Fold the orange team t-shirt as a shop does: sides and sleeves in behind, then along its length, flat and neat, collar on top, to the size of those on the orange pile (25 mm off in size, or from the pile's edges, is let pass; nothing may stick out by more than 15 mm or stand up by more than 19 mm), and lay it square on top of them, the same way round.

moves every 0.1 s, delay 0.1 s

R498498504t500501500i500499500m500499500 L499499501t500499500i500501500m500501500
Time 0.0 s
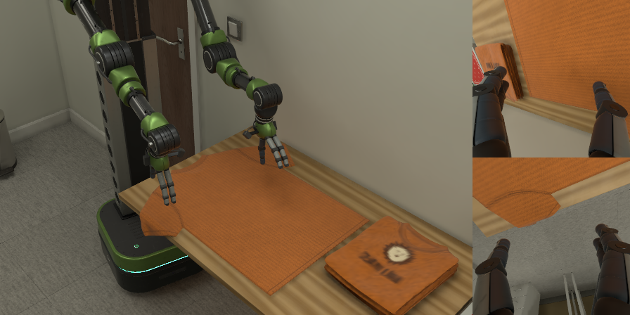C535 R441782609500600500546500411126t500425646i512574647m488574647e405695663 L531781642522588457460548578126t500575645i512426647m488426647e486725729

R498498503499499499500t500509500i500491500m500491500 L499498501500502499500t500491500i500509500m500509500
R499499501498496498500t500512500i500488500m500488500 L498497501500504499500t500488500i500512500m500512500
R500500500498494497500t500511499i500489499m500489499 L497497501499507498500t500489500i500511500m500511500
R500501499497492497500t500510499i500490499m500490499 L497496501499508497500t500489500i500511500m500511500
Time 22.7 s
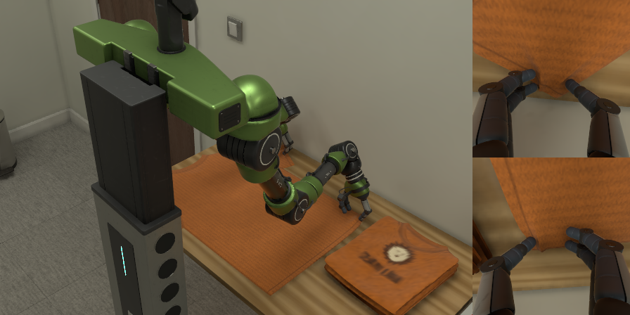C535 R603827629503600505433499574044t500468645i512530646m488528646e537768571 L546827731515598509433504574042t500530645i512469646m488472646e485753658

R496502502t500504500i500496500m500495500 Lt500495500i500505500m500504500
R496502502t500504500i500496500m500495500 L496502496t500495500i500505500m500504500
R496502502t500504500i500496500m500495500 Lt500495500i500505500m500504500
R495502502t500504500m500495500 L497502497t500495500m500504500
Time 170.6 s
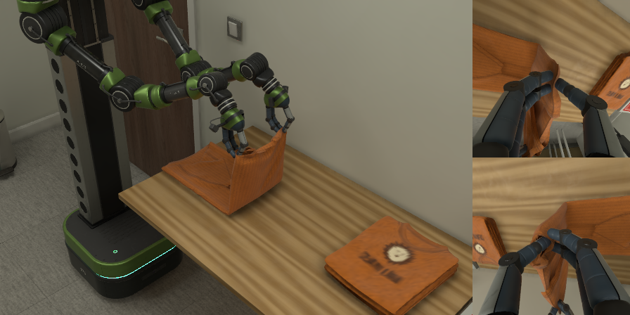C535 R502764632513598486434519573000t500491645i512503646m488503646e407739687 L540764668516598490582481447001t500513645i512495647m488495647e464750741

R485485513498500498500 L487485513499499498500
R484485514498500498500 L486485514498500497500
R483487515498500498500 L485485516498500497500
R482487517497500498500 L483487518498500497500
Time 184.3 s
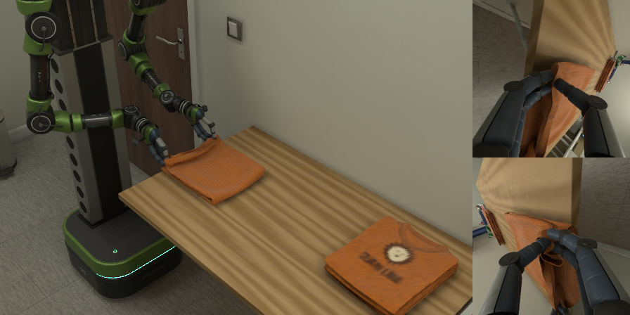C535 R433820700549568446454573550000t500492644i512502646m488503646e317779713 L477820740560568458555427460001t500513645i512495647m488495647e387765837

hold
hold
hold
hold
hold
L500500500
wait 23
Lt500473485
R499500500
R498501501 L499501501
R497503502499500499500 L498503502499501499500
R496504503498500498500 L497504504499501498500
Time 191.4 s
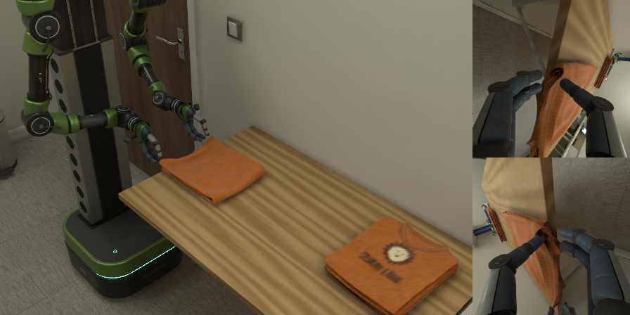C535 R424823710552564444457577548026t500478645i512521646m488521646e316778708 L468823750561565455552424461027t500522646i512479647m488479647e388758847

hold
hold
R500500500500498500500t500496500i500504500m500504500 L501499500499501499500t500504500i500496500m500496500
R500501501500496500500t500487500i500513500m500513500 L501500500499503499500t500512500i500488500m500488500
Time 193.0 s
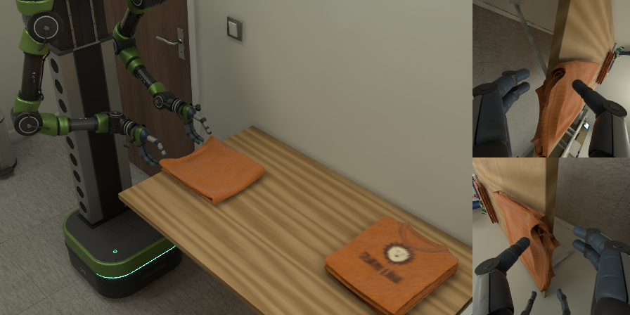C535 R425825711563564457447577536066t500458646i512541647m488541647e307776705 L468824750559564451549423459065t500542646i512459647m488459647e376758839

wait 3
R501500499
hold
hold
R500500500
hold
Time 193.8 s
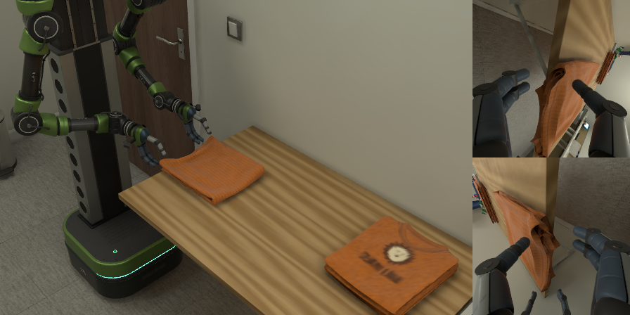C535 R425825711563564457447577536066t500458646i512541647m488541647e307776705 L468824750559564451549423459065t500542646i512459647m488459647e376758839

hold
R502500498 L502500498
R504499496 L505499496
R506499494 L507499494
R506498493 L508498493
R506495493 L508495493
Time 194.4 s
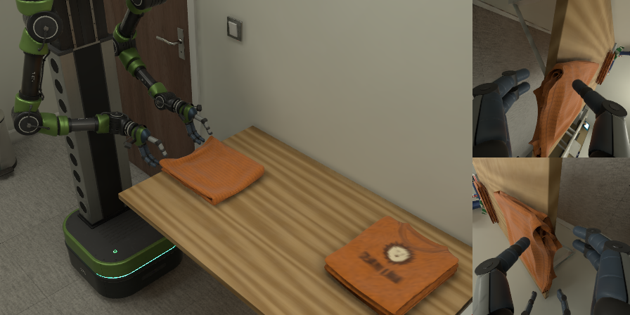C535 R426825710563564457447577536066t500458646i512541647m488541647e307776706 L469824749559564451549423459065t500542646i512459647m488459647e376759838

R505492494 L507492494
R504488495 L505489495
R504486496 L504487496
R503486496 L504486497
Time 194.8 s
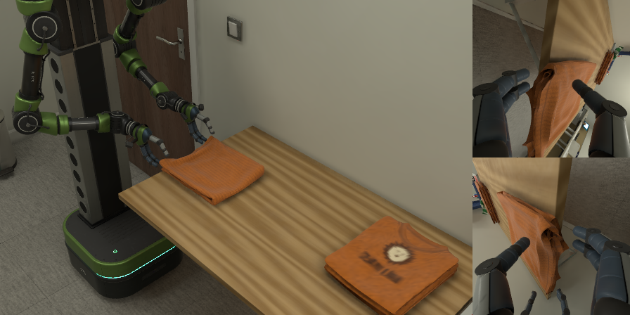C535 R428822707563564457447577536066t500458646i512541647m488541647e307776708 L471822746559564451549423459065t500542646i512459647m488459647e376760836

R503488496 L504487497
R503489497 L504489497
R503491497 L503491497
L502494498
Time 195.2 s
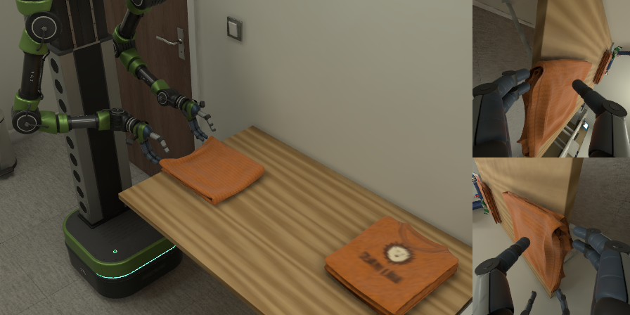C535 R429819706563564457447577536066t500458646i512541647m488541647e306776708 L473818746559564451549423459065t500542646i512459647m488459647e376760836

hold
hold
hold
hold
R500501501 L500501501
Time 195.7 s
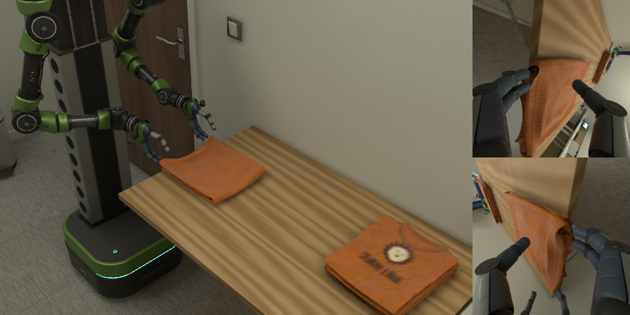C535 R429817706563564457447577536066t500458646i512541647m488541647e306776709 L473816745559564451549423459065t500542646i512459647m488459647e376760836

R501503501 L500502502
R501505501 L500504503500499500500
R501505501500501500500 L500505503
R501506501 L500505502500498500500
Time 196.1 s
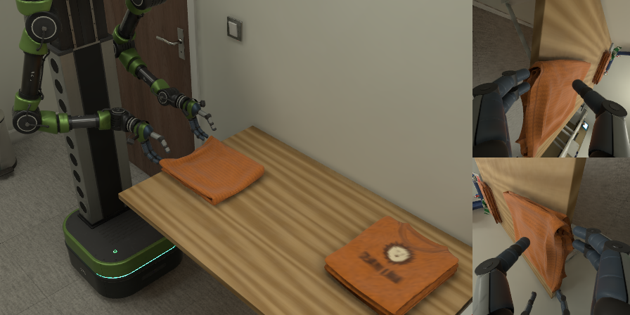C535 R430818706563564457447577536066t500458646i512541647m488541647e306776709 L473817745559564451549423459065t500542646i512459647m488459647e375760835

R501506502 L500505502500498500500
R501507501500501501500 L500506502500498500500
R501507501 L500507502500498500500
R501508500 L501507501500498500500
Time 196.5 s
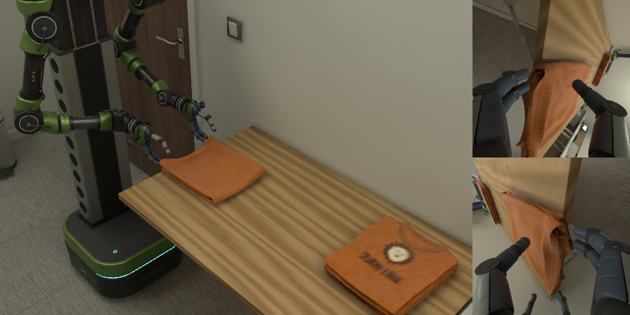C535 R430820706563564456447577537066t500458646i512541647m488541647e307776709 L473819746560564453550423460065t500542646i512459647m488459647e377760836

R501509500 L501507500500498500500
R501509499 L501509500
R502509498 L501510500
R503507497 L501510499500499500500
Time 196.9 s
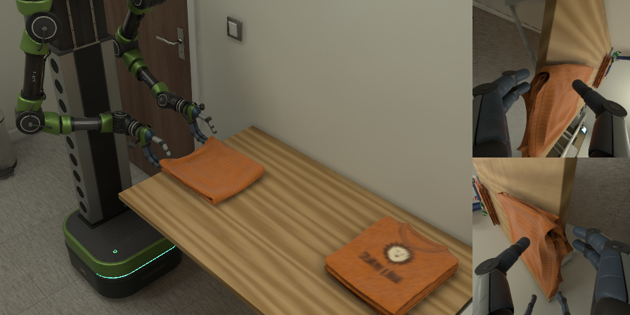C535 R430823706562564456447576537066t500458646i512541647m488541647e308777709 L473822746561564454551423461065t500542646i512459647m488459647e379761837

R504506495 L502510497
R505503494 L503509496
R505501494 L505506495
R504499495 L506503494
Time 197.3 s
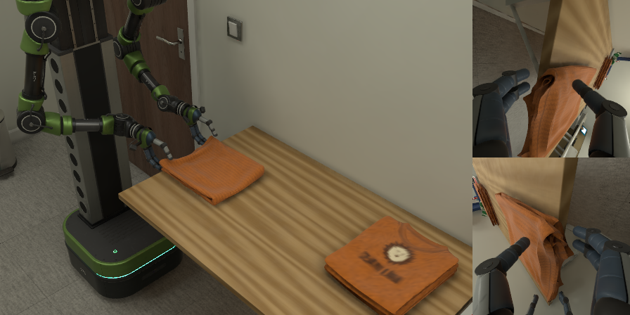C535 R432825705562565456447576537066t500458646i512541647m488541647e309777711 L474825746561564454551423462065t500542646i512459647m488459647e381763836

R503496496 L506500494
R502492498 L504496495
R502490499 L502493497
R501489499 L501490498
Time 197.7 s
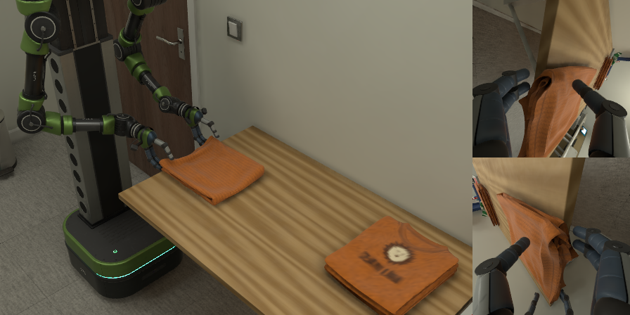C535 R433823704562565456447576537066t500458646i512541647m488541647e309777712 L476825744562564454551423462065t500542646i512459647m488459647e382764835

R501490499 L501489499
R501491498 L502489498
R502491498 L502489498
R502492497 L502490498
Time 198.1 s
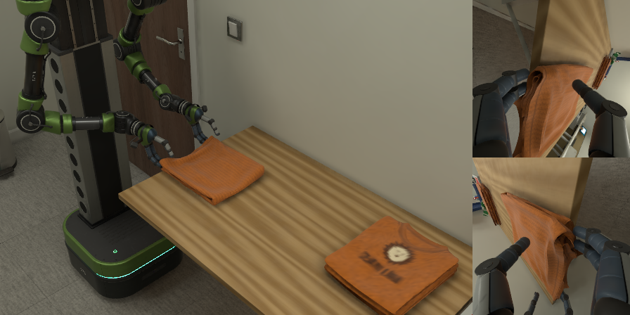C535 R433821703562565456447576537066t500458646i512541647m488541647e309777712 L476822743561564454551423462065t500542646i512459647m488459647e382764835

R502493497 L502491497
R503494497 L503492497
R503494497 L503494496
R504495496 L504495496
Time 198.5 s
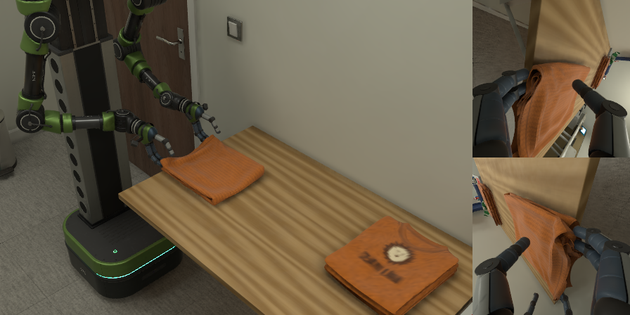C535 R434818702562565456447576537066t500458646i512541647m488541647e309777712 L477819742561564454551423462065t500542646i512459647m488459647e382764835

R503496496 L504496495
R503498497
hold
hold
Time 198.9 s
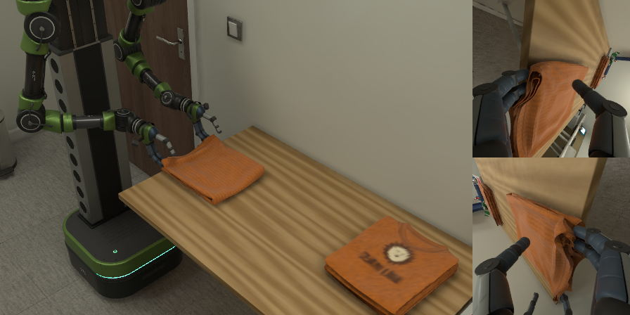C535 R435817701562565456447576537066t500458646i512541647m488541647e309777713 L478818741561564454551423462065t500542646i512459647m488459647e382764834

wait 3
R499501501t500504500i500496500m500496500 L499501501t500496500i500504500m500504500
Rt500505500i500495500m500495500 Lt500495500i500505500m500505500
R498502501t500505500i500495500m500495500 L498502502t500495500i500505500m500505500
R498502502t500505500i500495500m500495500 L498502501t500495500i500505500m500505500
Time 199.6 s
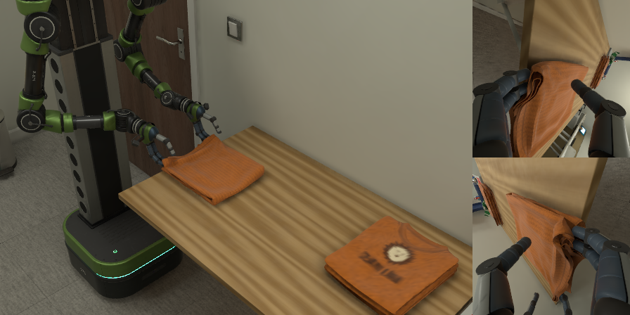C535 R435817701562565456447576537060t500461646i512538647m488538647e309777713 L478818741561564454551423462060t500539646i512462647m488462647e382764834

R498503502t500505500i500495500m500495500 L498503501t500495500i500505500m500505500
R498503502t500505500i500495500m500495500 L498503501t500495500i500505500m500505500
R498503501t500505500i500495500m500495500 L498503502t500495500i500505500m500505500
R498503501t500505500i500495500m500495500 L497503502t500494500i500505500m500505500
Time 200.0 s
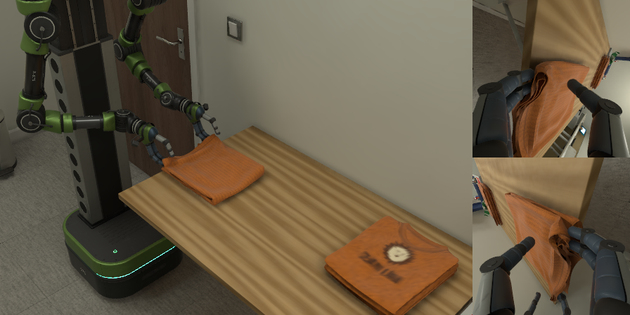C535 R435818702562565456447576537049t500467646i512532647m488533647e309777713 L478818741562564454551423462049t500533646i512468647m488467647e383764835

R498502502t500505500i500495500m500495500 L497503502t500494500i500505500m500505500
R498502502t500505500i500495500m500495500 L497503502t500494500i500505500m500505500
R498502502t500505500i500495500m500495500 L498503502t500494500i500505500m500505500
R498503502t500505500i500495500m500495500 L498503502t500494500i500505500m500505500
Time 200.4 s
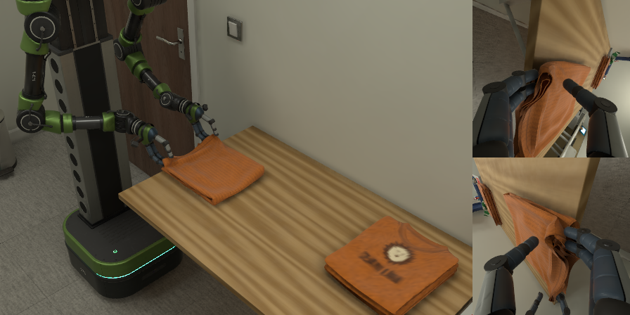C535 R434819702562565456447576537037t500473646i512527647m488527647e309777712 L477819742562564454551423462036t500526646i512473647m488473647e383764835

R498503502t500505500i500495500m500495500 L498502501t500494500i500505500m500506500
R498503502t500505500i500495500m500495500 L498502501t500494500i500505500m500506500
R498503501t500505500i500495500m500495500 L498502501t500494500i500505500m500506500
R498503501t500505500i500495500m500495500 L498503502t500494500i500505500m500506500
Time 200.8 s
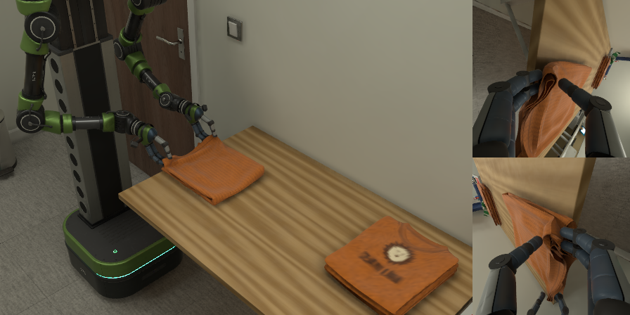C535 R434820703562565456447576537027t500478646i512522647m488522647e309777712 L476820742561564454551423462024t500520646i512478647m488478647e383764836

R498503501t500505500i500495500m500495500 L498503502t500494500i500505500m500506500
R498503502t500505500i500495500m500495500 L497503502t500494500i500505500m500506500
Rt500505500i500495500m500495500 Lt500494500i500506500m500506500
R498502502t500505500i500494500m500494500 L497502501t500494500i500506500m500506500
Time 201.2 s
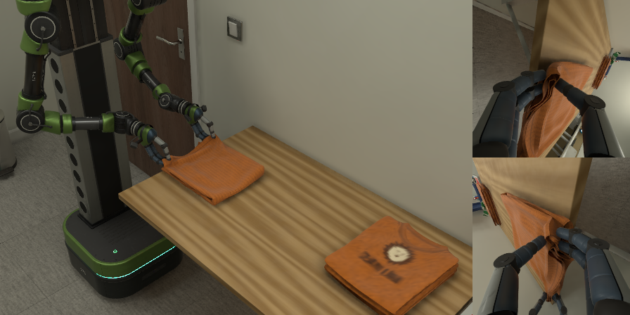C535 R433821703562565456447576537014t500485646i512515647m488516647e309777712 L476821743562564454551423462009t500511646i512485647m488486647e383763836

R498502502t500506500i500494500m500494500 L498503501t500494500i500506500m500506500
R498503502t500506500i500494500m500494500 L498503502t500493499i500507499m500507499
R498503502t500506500i500494500m500494500 L498503502t500497499i500507499m500508499
Rt500507499i500493499m500493499 L498502502i500508498m500509498
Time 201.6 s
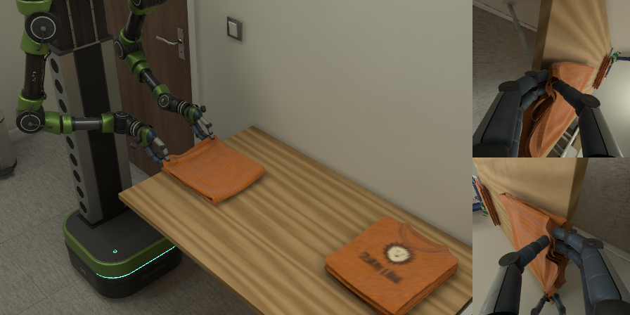C535 R432822704562565456447576537003t500490646i512510647m488511647e309777711 L475822743561564454551423461001t500507647i512489648m488489648e383763837

R499502501t500503499i500492499m500492499 Li500509498m500504498
Ri500495498m500491498 L499501500i500509498
Rt500510496i500491497m500492497
Rt500522489i500484492m500485492 L500500500t500485493i500510495m500513495
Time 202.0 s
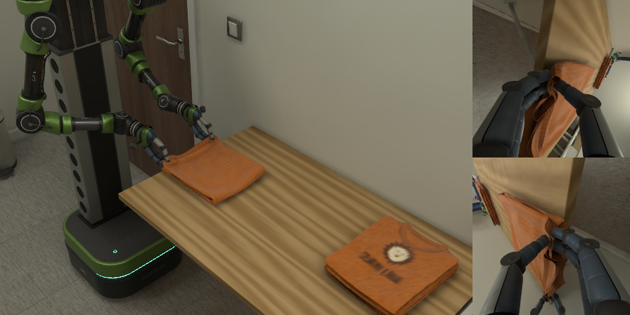C535 R432822704562565456447576537002t500489648i512509649m488508649e309777711 L474823744561564454551423462001t500509647i512492648m488491648e383763837

Rt500531482i500476487m500478487 Lt500476486i500518490m500521490
Rt500532480i500474486m500476486 Lt500468480i500524486m500526486
Lt500470481
hold
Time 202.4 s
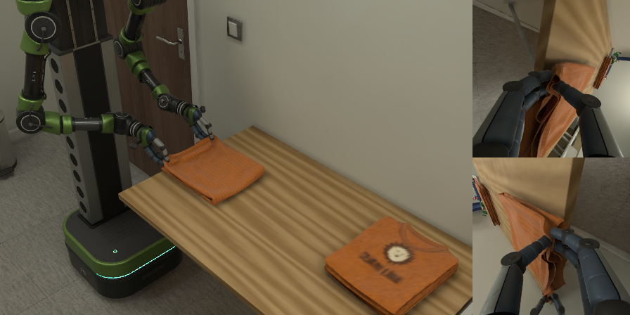C535 R432822704562565456447576537000t500492646i512506647m488506647e309777711 L474823744562564454551423462000t500507646i512493647m488493647e383763837

Ri500476487
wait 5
R500495497500501500500 L502495498
R501490495 L503490497501499501500
R502486492501502501500 L505485495
R503484491 L506483494501498502500
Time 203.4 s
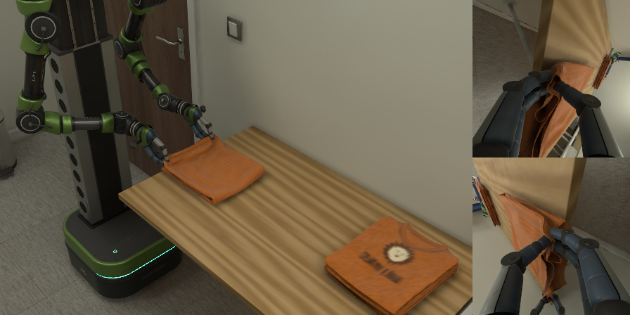C535 R432821704562565455447576537000t500492646i512506647m488506647e308777711 L475822743562564454552423462000t500507646i512493647m488494647e383763837

R504482489501502502500 L507482493501498502500
R504480489501502502500 L508480492501498502500
R506479488502502502500 L508479491502498502500
R507479488502502502500 L509478490502498502500
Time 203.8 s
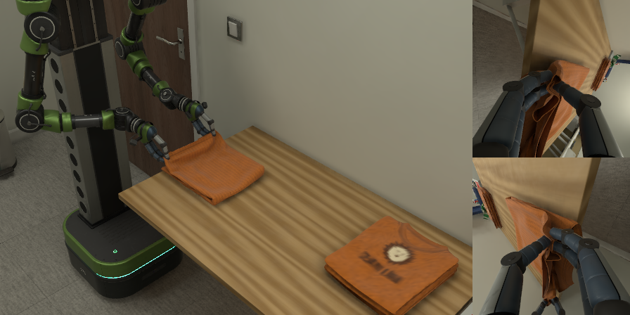C535 R433816700560566455447575540000t500492646i512506647m488506647e308777713 L477816741561566457554425462000t500507646i512493647m488494647e385764837

R509478488502502502500 L510477489502499503500
R510476487502502503500 L511477489502499503500
R510475486502502503500 L512475488502499503500
R511474486502502503500 L513474487502499503500
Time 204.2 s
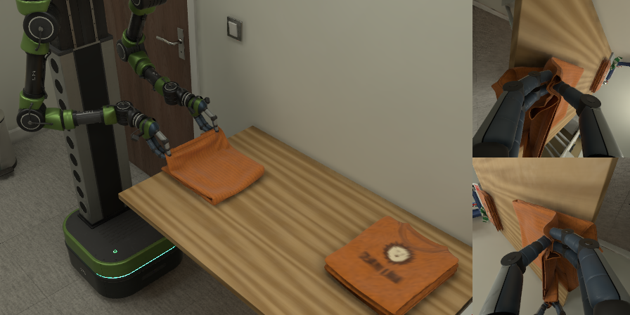C535 R436809696557569455446572543000t500492646i512506647m488506647e309777715 L480809738560569459557428461000t500507646i512493647m488494647e386765835

R511474485503502503500 L513473486503500504500
R513473484503502503500 L514473485503500504500
R513473483503502504500 L514473484503500504500
R514472483503502504500 L515473483503499504500
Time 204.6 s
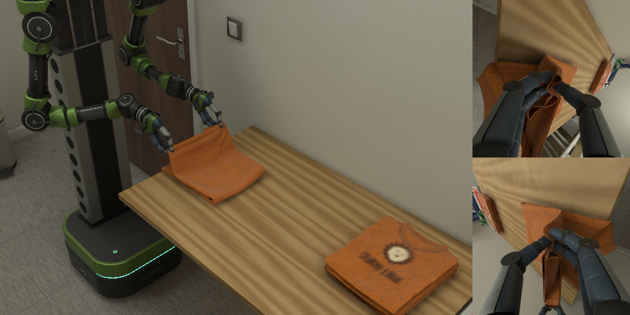C535 R439801692553573457444569546000t500492646i512506647m488506647e314779718 L485801734558572462560431460000t500507646i512493647m488494647e389769830

R515472482503502504500 L515472482503499504500
R516472482503502504500 L516472481503499505500
R517472481503502504500 L517472481503500505500
R518472480503502504500 L518472480503500504500
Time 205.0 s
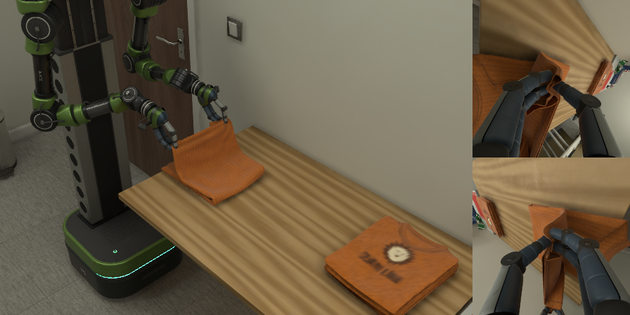C535 R444792686549576458442565550000t500492646i512506647m488506647e322780720 L490792728555576465564435459000t500507646i512493647m488494647e395774822

R518472480 L518472480503500504500
R519471479502501503500 L518472479502500503500
R519471478502500502500 L519471478502500503500
R520471477502500502500 L520471477502500503500
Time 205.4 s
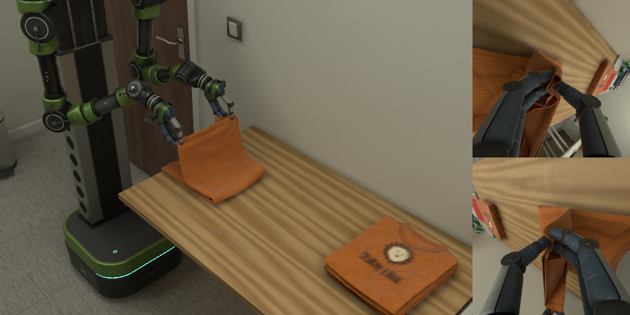C535 R450784679545580460440561553000t500492646i512506647m488506647e334781719 L496784722551580467567439457000t500507646i512493647m488494647e404779810

R521472477502500502500 L521471477502500503500
R522472477502500503500 L521472477502500503500
R522473476502500503500 L522473477
R522475476502500502500 L522474476501500502500
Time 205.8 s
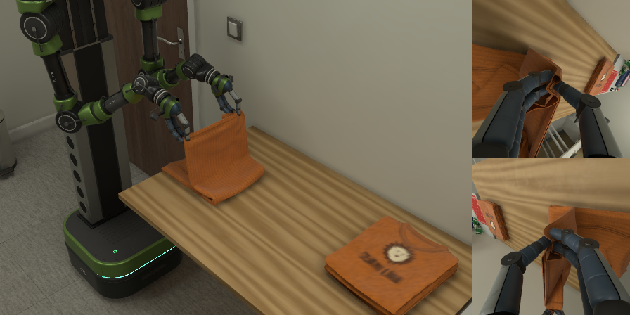C535 R456776673543581462439558554000t500492646i512506647m488506647e348780717 L502776715549582469569442456000t500507646i512493647m488494647e415781797

R521476476502500502500 L522476476501500502500
R521478476502500502500 L522478476502500503500
R521480476502500502500 L522480476
R522482476 L521482476501500502500
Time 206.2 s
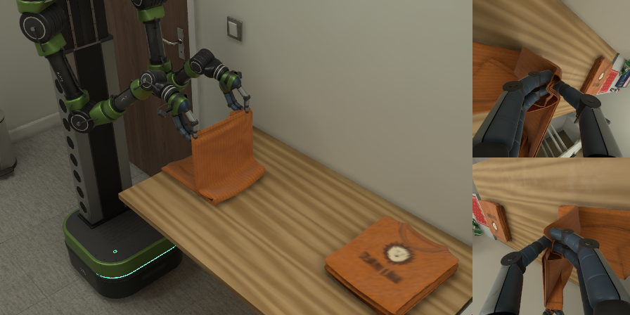C535 R464767664541584464437554555000t500492646i512506647m488506647e361778713 L510767706546584470570445455000t500507646i512493647m488494647e426780784

R522484476501500501500 L521484476501500502500
R521485476501500501500 L521485477
R521486477501500501500 L521486477501500501500
R520488477 L521487477501500501500
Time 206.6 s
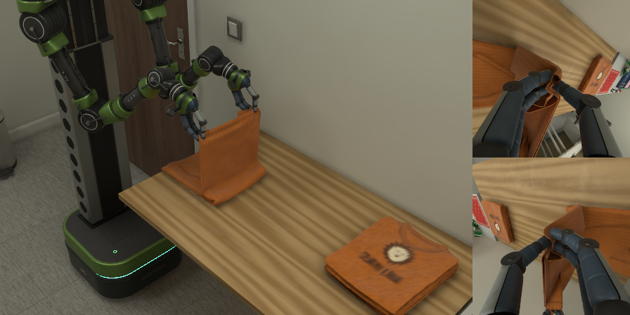C535 R471763657539585465436553556000t500492646i512506647m488506647e371773708 L516763699544585472572447454000t500507646i512493647m488494647e435777773

R520489478501500501500 L520489478
R519491478 L519491479500500501500
R518492479 L518492480500500501500
R517494480 L517493480
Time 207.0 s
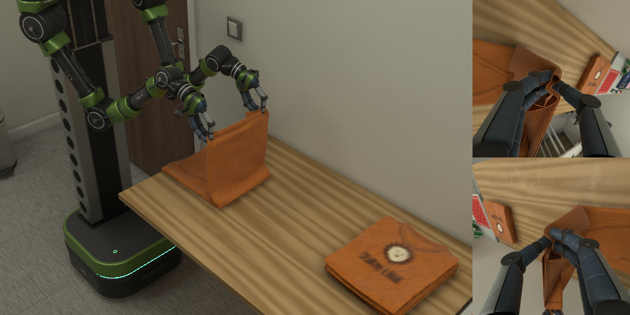C535 R479759648538586466435551557000t500492646i512506647m488506647e379769703 L524759691543586473572449453000t500507646i512493647m488494647e442773765

R516495482500500500500 L516495481
R515496482 L515496482
R514497484 L514497484500500500500
R513497486 L513497486
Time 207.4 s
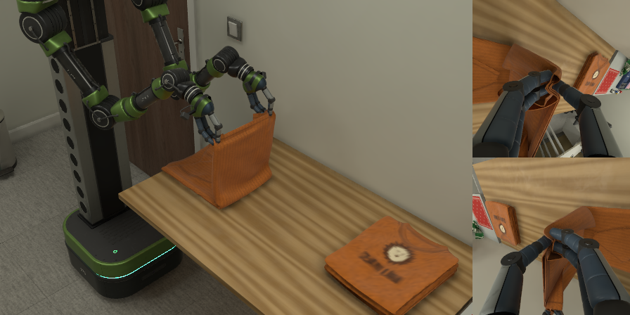C535 R484758642537587467435550557000t500492646i512506647m488506647e385765699 L529758684542587473573450453000t500507646i512493647m488494647e447770760

R509498490 L509498490
hold
hold
hold
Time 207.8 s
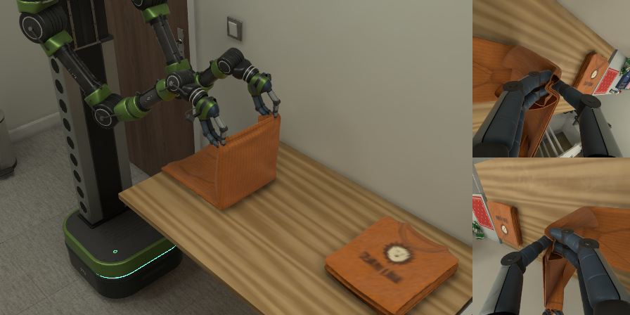C535 R488757638537587467435550557000t500492646i512506647m488506647e388762697 L533757680542587473573450453000t500507646i512493647m488494647e450767757

hold
hold
hold
R497499501 L498499501
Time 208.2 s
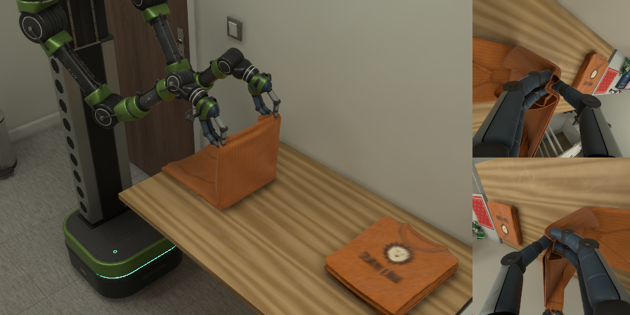C535 R488757638538586467435550557000t500492646i512506647m488506647e388762697 L533757680542587473573450453000t500507646i512493647m488494647e450767757

hold
hold
hold
hold
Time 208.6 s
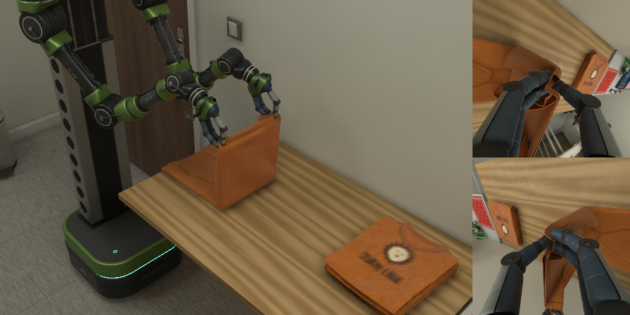C535 R488757638538586467435550557000t500492646i512506647m488506647e387762697 L533757680542587473573450453000t500507646i512493647m488494647e450767757

hold
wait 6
R495498504 L495498505
R490497509 L491497509
R486496513 L486496514
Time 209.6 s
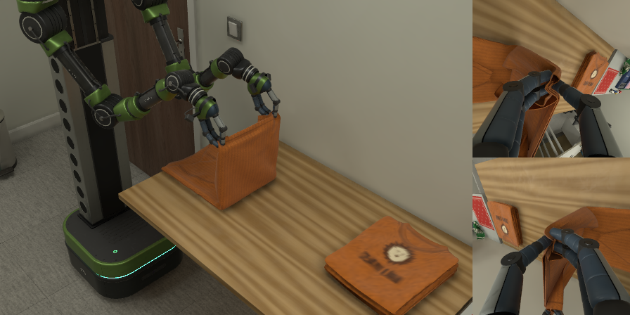C535 R487757639538586467435550557000t500492646i512506647m488506647e387763697 L533757681542587473573450453000t500507646i512493647m488494647e450768757

R484495516 L484495516
R482495518 L482495518
R481496520 L481496520
R479497522 L479497522
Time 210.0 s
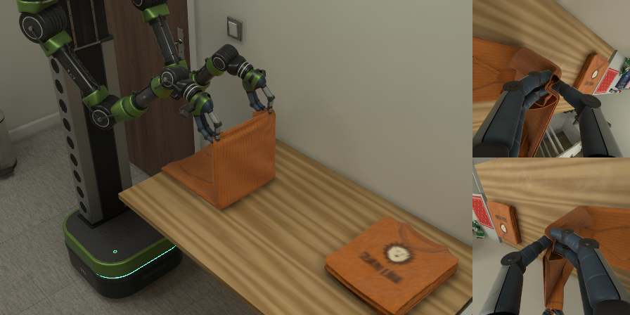C535 R483756644538586467435550557000t500492646i512506647m488506647e384765699 L528756686542586473573450453000t500507646i512493647m488494647e447770760

R477497523 L478497523
R476499524 L476498524
R475499525 L476499525
R475500526 L475500526500500499500
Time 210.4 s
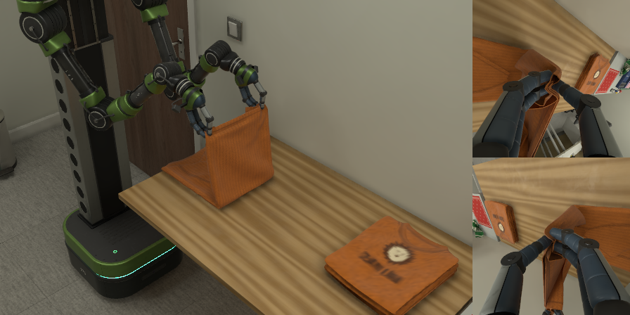C535 R476756651538586467435551557000t500492646i512506647m488506647e380769703 L521755693542586472573450453000t500507646i512493647m488494647e443773765

R474502526499500499500 L475501527
R474503526 L475503527499500498500
R475504525499500498500 L475504526
R476505524 L476505525499500498500
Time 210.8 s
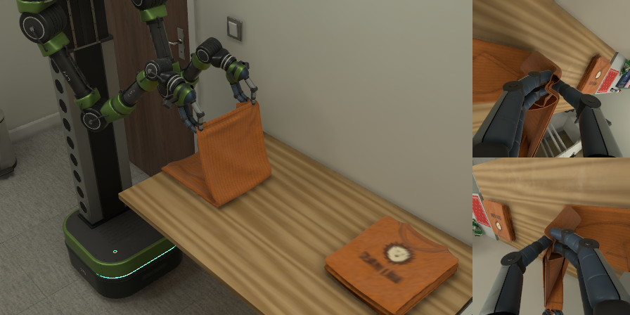C535 R468756660539586466436552556000t500492646i512506647m488506647e373773708 L513756702543586472572448454000t500507646i512493647m488494647e436777772

R477507523499501499500 L478506523499500498500
R479509521498501499500 L479509521499500498500
R481511520498500498500 L481512520499500498500
R482514518498500498500 L482514518499500498500
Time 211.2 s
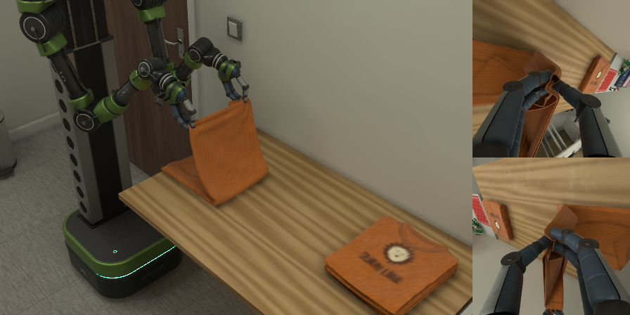C535 R461759667540584464437554556000t500492646i512506647m488506647e365776712 L507759709545584471571446454000t500507646i512493647m488494647e429780780

R484516517 L484516517499500498500
R485517514499500499500 L486516515
R487516513499500499500 L487517513499500499500
R489516511499500499500 L489516511499500499500
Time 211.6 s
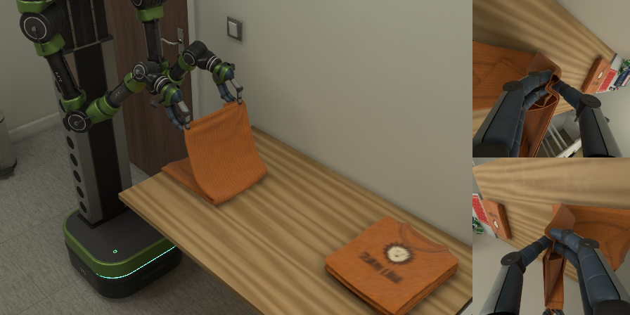C535 R457764672542583463438556555000t500492646i512506647m488506647e356779715 L502764714547583470570444455000t500507646i512493647m488494647e421781790

R490514509499500499500 L491514510499500498500
R493509506 L493509507
hold
R498501501500500499500
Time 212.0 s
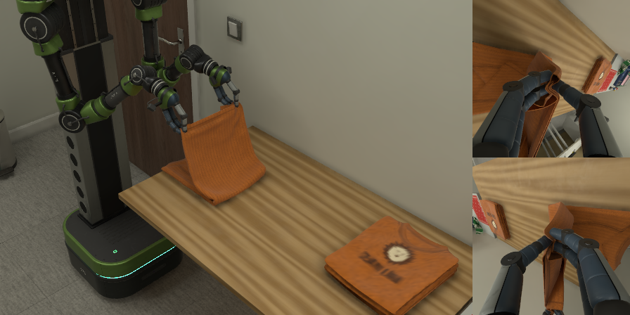C535 R454768675542582462438557554000t500492646i512506647m488506647e349780717 L500768717548582469569443455000t500507646i512493647m488494647e415781797

hold
hold
hold
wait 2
R497503502 L497503502
